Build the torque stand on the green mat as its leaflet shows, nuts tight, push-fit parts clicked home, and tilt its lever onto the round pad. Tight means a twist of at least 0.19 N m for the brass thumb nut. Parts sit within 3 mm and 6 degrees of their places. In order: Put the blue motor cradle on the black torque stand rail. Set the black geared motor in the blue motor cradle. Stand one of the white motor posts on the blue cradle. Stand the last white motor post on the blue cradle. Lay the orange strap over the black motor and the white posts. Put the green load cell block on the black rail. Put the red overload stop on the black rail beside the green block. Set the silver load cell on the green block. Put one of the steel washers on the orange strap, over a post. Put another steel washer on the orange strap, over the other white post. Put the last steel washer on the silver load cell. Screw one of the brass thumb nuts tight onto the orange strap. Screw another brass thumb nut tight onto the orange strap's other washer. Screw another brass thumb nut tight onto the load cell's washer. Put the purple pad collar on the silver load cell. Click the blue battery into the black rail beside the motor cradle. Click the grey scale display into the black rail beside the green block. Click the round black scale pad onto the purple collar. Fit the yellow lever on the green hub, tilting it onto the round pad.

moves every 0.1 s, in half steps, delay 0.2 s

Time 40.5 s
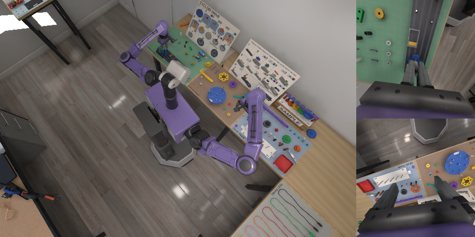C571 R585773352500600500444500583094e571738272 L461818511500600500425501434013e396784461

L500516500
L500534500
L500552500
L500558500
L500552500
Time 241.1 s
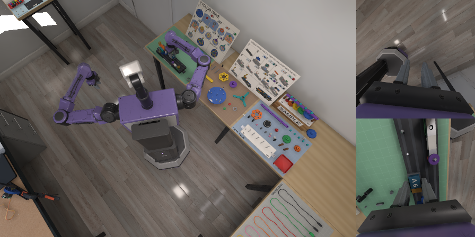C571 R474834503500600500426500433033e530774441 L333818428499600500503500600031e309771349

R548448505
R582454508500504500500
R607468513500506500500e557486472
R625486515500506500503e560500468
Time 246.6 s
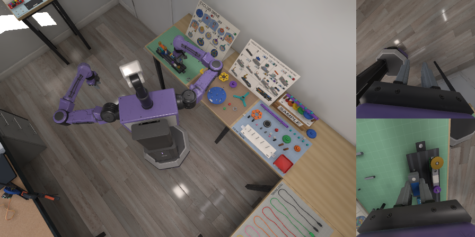C571 R488832489499600500425500434023e548773431 L333818428499600500503500600031e309771349

R503502494
R505504492
R505504490
R507504489500500498500
R507504489
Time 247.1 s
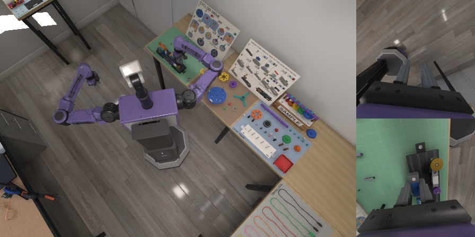C571 R489832488499600500425500434023e549773430 L333818428499600500503500600031e309771349

R507506491
R505506494
R502508496
R500508498
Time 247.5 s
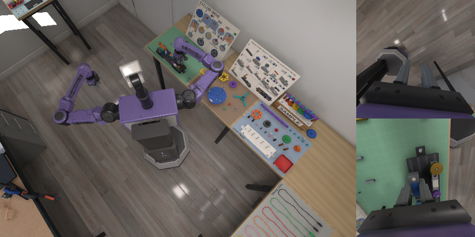C571 R490833487500600500425500434023e550773429 L333818428499600500503500600031e309771349

R500508500
R500510500
R500508500
R500506500
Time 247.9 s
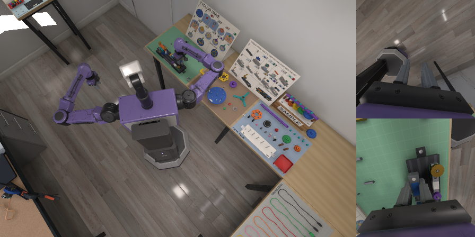C571 R490835487500600500425500434023e550774429 L333818428499600500503500600031e309771349

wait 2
R500508500
R500514500
R500520500
R500524500500500500500
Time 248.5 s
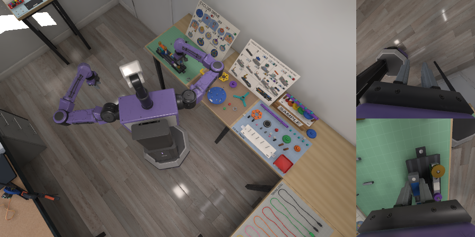C571 R490835487500600500425500434023e550774429 L333818428499600500503500600031e309771349

R500526500
hold
hold
hold
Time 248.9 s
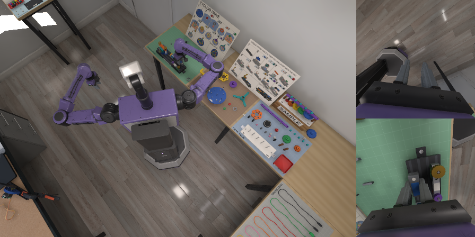C571 R490836486500600501425501434023e550774429 L333818428500600500503500600031e309771349

R500516502
R500510502
R498502502
R498496500
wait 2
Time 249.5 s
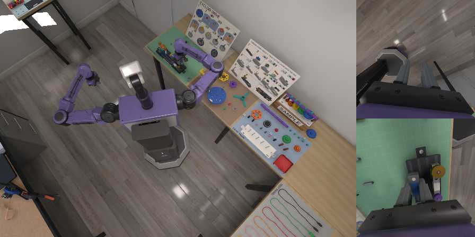C571 R490836486500600501425501434023e550774429 L333818428499600500503500600031e309771349

hold
R498494502
hold
hold
R500500500
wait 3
R500500500500500500510
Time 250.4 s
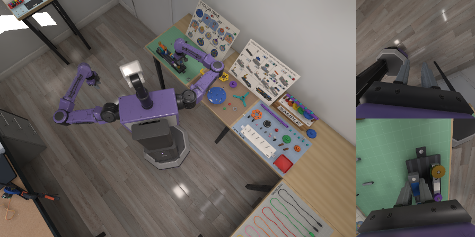C571 R490836486500600501425501434023e551773429 L333818428499600500503500600031e309771349

R500500500500500500508
R500498500
R500482500
R502460500
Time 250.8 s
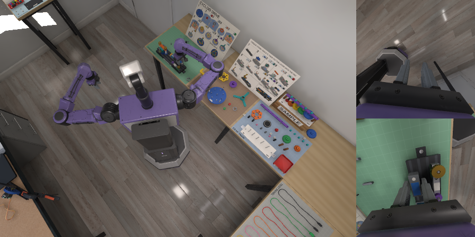C571 R490835487500600501425501434031e551773429 L333818428499600500503500600031e309771349

R526440499
R560430498500500500503
R599440496e551482451
R627458495e559492438
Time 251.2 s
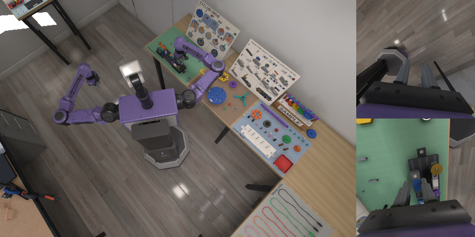C571 R493828487500600501425501434034e553770427 L333818428500600500503500600031e309771349

R643476494498500500503e559498432
R649486495498498500505e553500429
R651490495e547498430
R652492491e541498432
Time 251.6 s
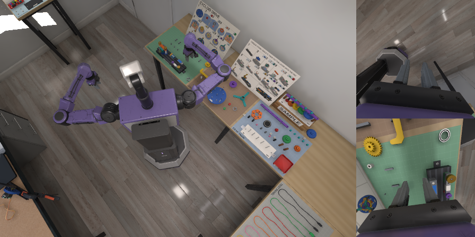C571 R517822486500600501426500433039e562769417 L333818428500600500503500600031e309771349

R650492487e539498434
R651492481500500498504e533500435
R649492475
R648492467
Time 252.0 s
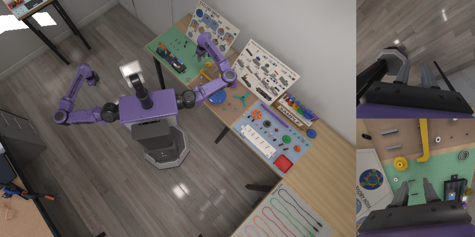C571 R538821484500600500426500433043e568769406 L333818428500600500503500600031e309771349

R645490458
R643492452500500500504
R640492444
R637492435
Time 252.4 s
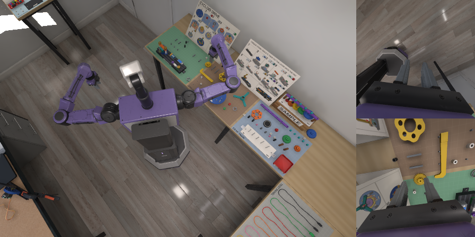C571 R561820479500600501426500433047e572769395 L333818428500600500503500600031e309771349

R634492429
R630492423500500498504e511498433
R625492416e511496433
R623492412e509496435
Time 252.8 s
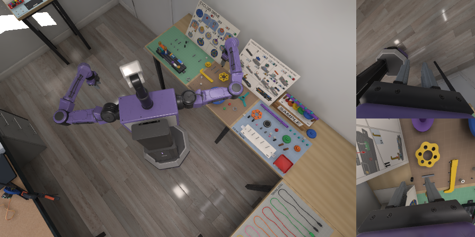C571 R582818468500600501426500433051e575769384 L333818428500600500503500600031e309771349

R618492405e504500436
R616492401498500500504e502502440
R611492397e500502440
R605492392
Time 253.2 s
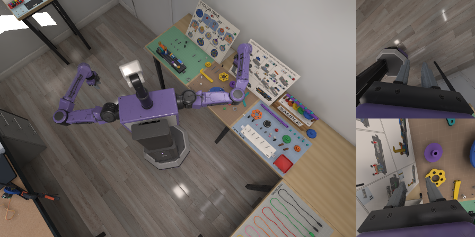C571 R604817452500600500426500433055e576769374 L333818428499600500503500600031e309771349

R600492387
R594492381500502500504
R587492376
R581492371
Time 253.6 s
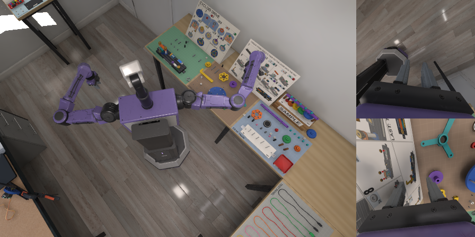C571 R618816437500600500426500433059e575769365 L333818428500600500503500600031e309771349

R573492369
R568492366500500498504
R560492361
R552492359
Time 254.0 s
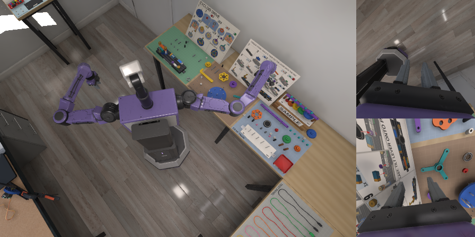C571 R630815416500600501426500433063e573770355 L333818428499600500503500600031e309771349

R547492356498500500500e479512446
R545492354498500500503
R543494354
R543494354
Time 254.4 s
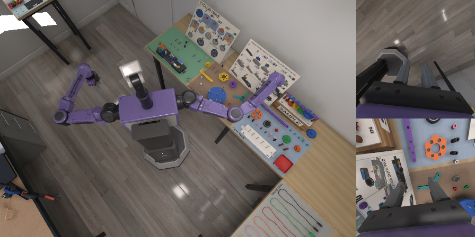C571 R639813391500600500426500433066e570772346 L333818428500600500503500600031e309771349

R543494356e486508475
R541498355498502500503
R538522365
R534554377
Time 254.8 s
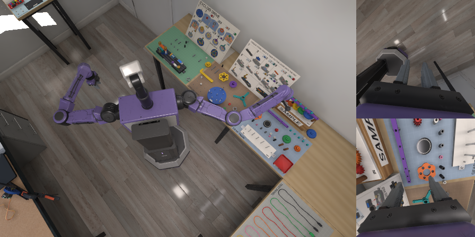C571 R645812371500600500426500433069e568773342 L333818428500600500503500600031e309771349

R527588406
R521614434e497550508
R512612463
R506596482
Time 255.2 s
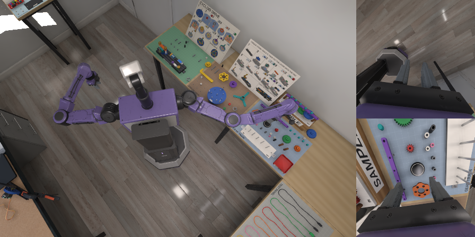C571 R650823354499600500425500434069e568777342 L333818428500600500503500600031e309771349

R503564494
hold
R500514500
hold
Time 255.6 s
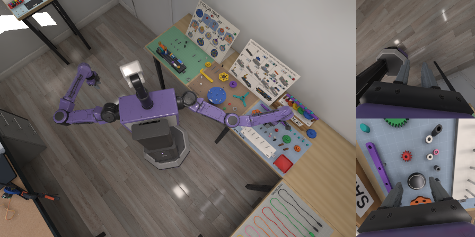C571 R651836352500600500425499433069e567782343 L333818428499600500503500600031e309771349

hold
hold
R496510504
R491520505
R489530507
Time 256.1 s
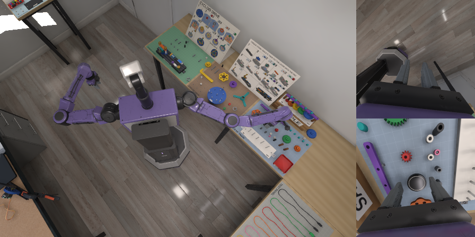C571 R651837352500600500425500434069e567782343 L333818428499600500503500600031e309771349

R491532507502500500500
R493526505
R496516504
R498508502
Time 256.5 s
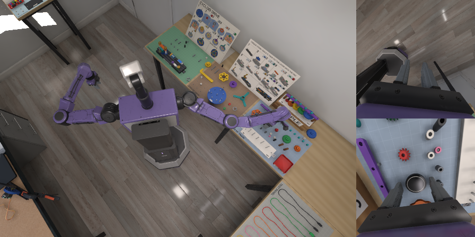C571 R649841353500600500425500434069e566785341 L333818428499600500503500600031e309771349

hold
hold
R500500500500500500477
hold
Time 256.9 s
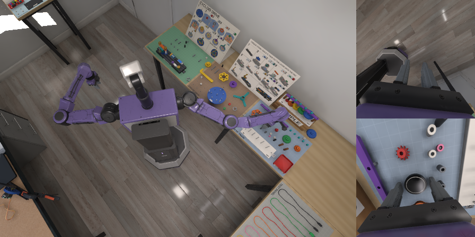C571 R649842353500600500425500434069e566785341 L333818428499600500503500600031e309771349

hold
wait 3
R500480500
R500454500e500488496
R498418504e503474492
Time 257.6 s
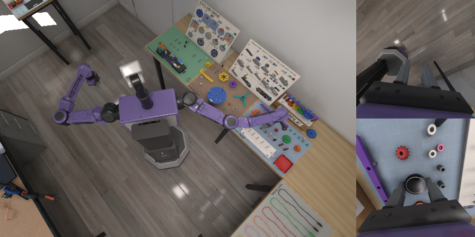C571 R649842353500600500425500434055e566785341 L333818428499600500503500600031e309771349

R495390512e503460490
R489376533e503450490
R482378557e505448494
R473406588e506460501
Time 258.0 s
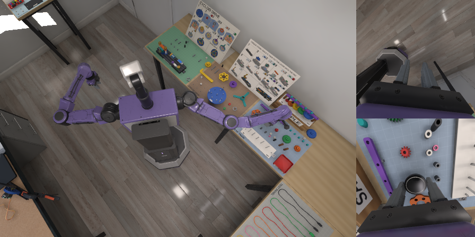C571 R648827355500600500425501434055e566780339 L333818428499600500503500600031e309771349

R464440615e507474507
R459472633
R456492642
R455502644500498502500
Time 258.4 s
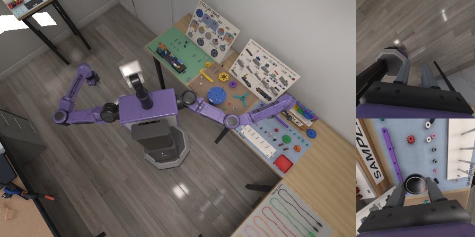C571 R644815370501600500425500434055e567775340 L333818428499600500503500600031e309771349

R453506646e517492536
R453506646e521494546
R453506646
R451506646
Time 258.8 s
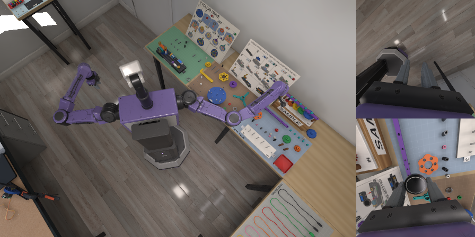C571 R637815393500600500426500433055e569773345 L333818428499600500503500600031e309771349

R449506644
R444506639
R436504636
R428504634
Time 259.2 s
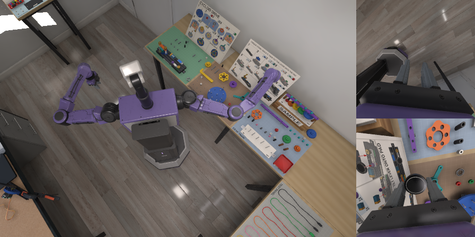C571 R629816416500600499426500433055e573771354 L333818428499600500503500600031e309771349

R423506629
R415506624
R410506620
R402506615
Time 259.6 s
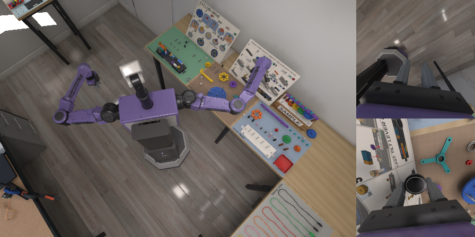C571 R619817434500600499426500433055e575769364 L333818428499600500503500600031e309771349

R397504608
R389506601
R384506597
R380506593
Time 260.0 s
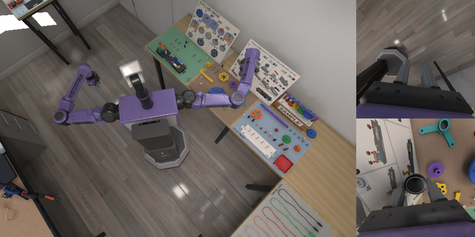C571 R604818452500600500426500433055e576768374 L333818428499600500503500600031e309771349

R379504588
R375504584
R373504580
R368506573
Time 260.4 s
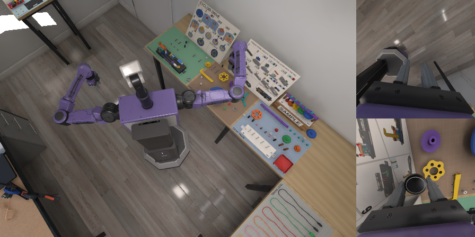C571 R583819468500600500426500433055e575768385 L333818428499600500503500600031e309771349

R367506567
R361506560
R360506554
R357506544
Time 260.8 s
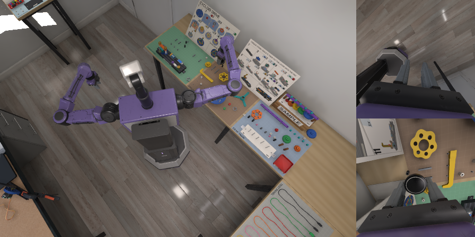C571 R565820478500600500426500433055e572768396 L333818428499600500503500600031e309771349

R354506536
R353506527
R351504521
R350506511e466502563
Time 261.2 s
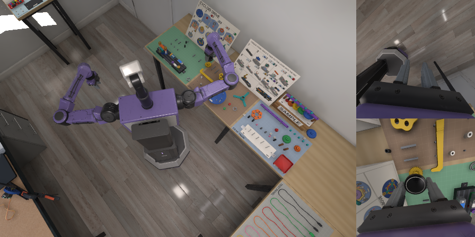C571 R539821486500600500426500433055e568768407 L333818428499600500503500600031e309771349

R351506503e460504562
R350506497e456504562
R350506493e449500563
R348506491e443498567
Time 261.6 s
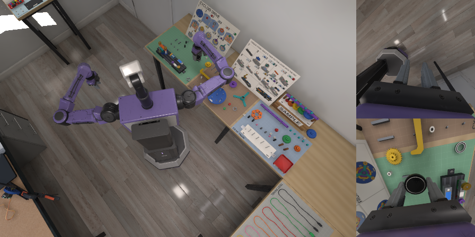C571 R515822487500600500426500433055e561768417 L333818428499600500503500600031e309771349

R350506491e437496566
R350508491e429496567
R358512492e427502563
R382518492
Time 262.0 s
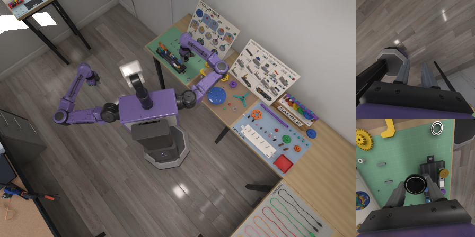C571 R495823486500600500426500433055e552768428 L333818428499600500503500600031e309771349

R412522493
R448518497
hold
hold
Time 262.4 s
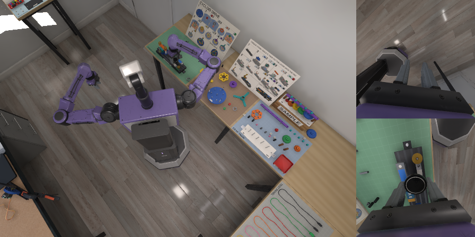C571 R476826485500600500426500433055e543768435 L333818428499600500503500600031e309771349

R498502500500502500500
hold
hold
hold
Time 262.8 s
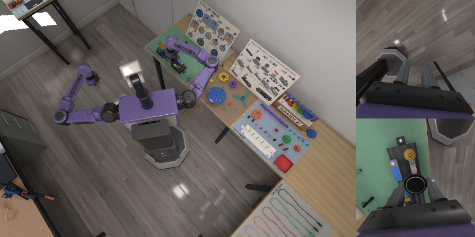C571 R475827485500600500425500433055e542769435 L333818428499600500503500600031e309771349

hold
R500502498
R500506498
R498510500
R500510500
R500510500
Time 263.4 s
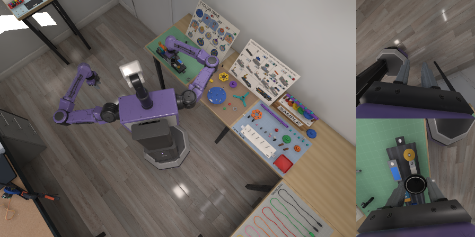C571 R474828485500600500425500434055e542769435 L333818428499600500503500600031e309771349

R500508500
R500508500
R500508500
hold
